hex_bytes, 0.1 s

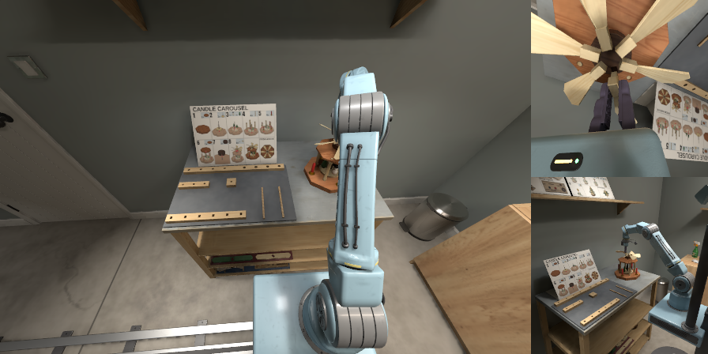R 302 419 647, -1 100 0, -73 -1 -68, 11. Base. Camera 660, 0 73 68, 100 0 0

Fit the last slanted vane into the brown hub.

800800800800800800FFF800800800
